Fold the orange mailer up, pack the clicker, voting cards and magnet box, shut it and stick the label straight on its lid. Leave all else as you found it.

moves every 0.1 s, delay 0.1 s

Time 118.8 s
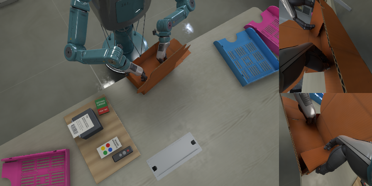C570 R498727358494600500597506479071t513503624i521586626m505593624e417708383 L544742388540589477542504591000t513462624i519451624m503448625e577717476

R490503507500491497500t502501500m499498501
R487502511500495497500t501501500i500501500m500496500
R485502514500498498500t501499500i500501500m500498500
R485503515501501498500t501498500i500502500
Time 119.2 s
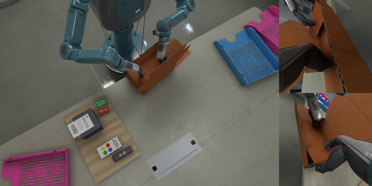C570 R493727362499600499599501487070t515505624i521589626m504592625e409708386 L544742388540589477542504591000t513462624i519451624m503448625e577717476

R487503515501504498500t500497500i500503500
R492503512500510497500t500498500i500502500
R498503509500515497500
R504503505500518498500m500497500
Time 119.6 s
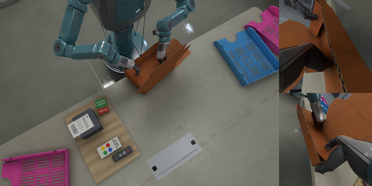C570 R489727368504600499597496474074t515503624i521591626m504593625e401709392 L544742388540589477542504591000t513462624i519451624m503448625e577717476

R507503502499519498500
R508503499499515498500
R508502495500510499500m499499500
R508503493501506501500
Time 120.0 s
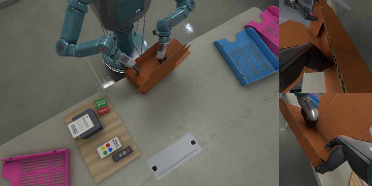C570 R492728368506600497588493454073t515503624i521591626m505590625e404713393 L544742388540589477542504591000t513462624i519451624m503448625e577717476

R507504492502503503500m498500500
R506505492502502503500m498501501
R505505492501502503500m498502501
R504505493502501504500
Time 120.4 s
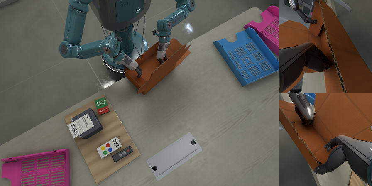C570 R494728366503600498587497450075t515499624i521591626m504588625e409714391 L544742387540589477542504591000t513462624i519451624m503448625e577717476

R504505494503500504500t501504501m498504501
R503505495502500503500t501505501
Rt501507501m498504501
R501504497501501502500t501508501m498504501
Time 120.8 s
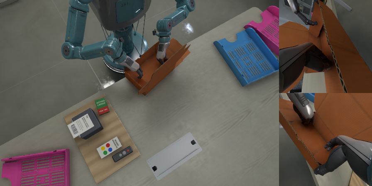C570 R495729365500600500587500451078t514498624i521591626m504590625e411713390 L544742387540589477542504591000t513462624i519451624m503448625e577717476

Rt501509501
Rt502509501
Rt502509501
R500502498501499501500t502509501
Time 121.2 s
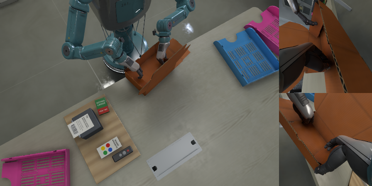C570 R495729365499600500587501450077t514500624i521591626m504592625e411713390 L544742387540589477542504591000t513462624i519451624m503448625e577717476

R500501498501497501500
R501500498501496501500t502509501
R502500498502496502500t501508500
R502501498502497503500m500499500
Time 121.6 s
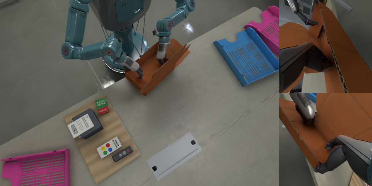C570 R495728365498600501589502455072t516506625i521591626m503594626e411712389 L544742387540589477542504591000t513462624i519451624m503448625e577717476

hold
R501502499501499502500t500502500
R501502498502500503500t500501500m500498500
R502502498502501504500t500499500m501498500
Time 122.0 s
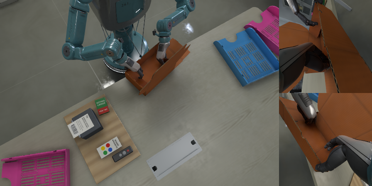C570 R495729365495600503590506456070t516507625i521591626m503593626e413712388 L544742387540589477542504591000t513462624i519451624m503448625e577717476

R502503498502501504500t499498500
R501503498502500505500t499498500m501498500
R501503498503500505500t499498500
Rt499498500
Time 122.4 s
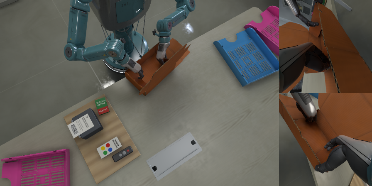C570 R495729365488599506589513456072t516504625i521591626m505592625e417711386 L544742387540589477542504591000t513462624i519451624m503448625e577717476

Rm499498500
Rt499499500
hold
Rt499497500i500502500m499500500
R500501499503503502500t499490500i500508500m499507500
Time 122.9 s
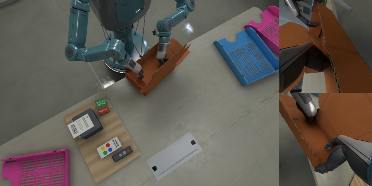C570 R495729365488599506589514456074t515502625i521591626m504592625e417711386 L544742387540589477542504591000t513462624i519451624m503448625e577717476

R500500500506506504500t499489499m499509500
R501499499509506506500m500509500
R501498498511505507500t500499500m500506499
R502497498511506506500t501502500e513491491
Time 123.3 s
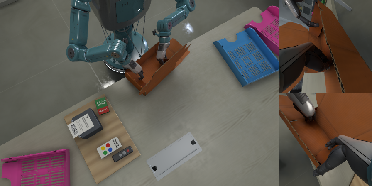C570 R495728366482597517584524452093t514492624i521599626m504601625e422710383 L544742387540589477542504591000t513462624i519451624m503448625e577717476

R502497498511507505500e508487490
R504497497510507504500m500499500e506486490
R506499495508508503500e506487491
R510500491504508502500m499497500e508491493
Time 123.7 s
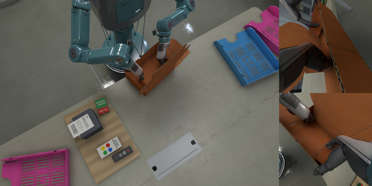C570 R496727366478592533577537449092t515494624i521599626m504602625e426704379 L544742387540589477542504591000t513462624i519451624m503448625e577716476

R514501488501507500500
R515503488498507498500m499499501
R513505490496507497500
R508505494496504498500
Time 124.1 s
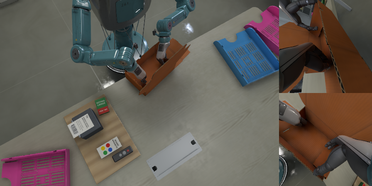C570 R502727362483592536572537441090t515494624i521599626m504599625e429703378 L544742387540589477542504591000t513462624i519451624m503448625e577717476

R504503497
Rm499502500
hold
Rt499497500
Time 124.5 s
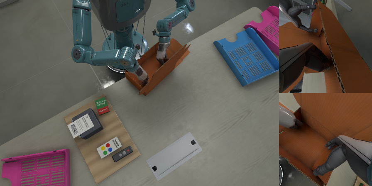C570 R503728361485593534571534438091t515493624i521599626m504598626e430704379 L544742387540589477542504591000t513462624i519451624m503448625e577717476

Rt498487497m499502500
Rt498483494
Rt498485494
hold
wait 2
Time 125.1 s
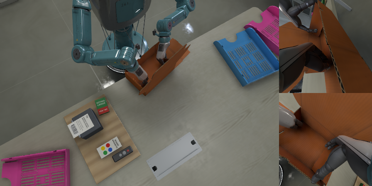C570 R503728361485593534571534438096t513477618i521599626m504599626e430704379 L544742387540589477542504591000t513462624i519451624m503448625e577717476

hold
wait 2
R496502503496495501500
R491503507492491502500
R491504506492492500500
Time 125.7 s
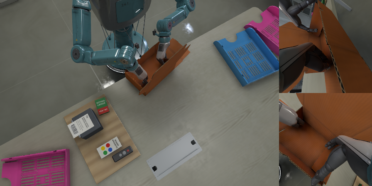C570 R501728362482595527575531441096t513476618i521599626m504601626e427704379 L544742387540589477542504591000t513462624i519451624m503448625e577717476

R495504502493494497500
R496505501493495496500
R497505501492495495500
R497506500491496493500
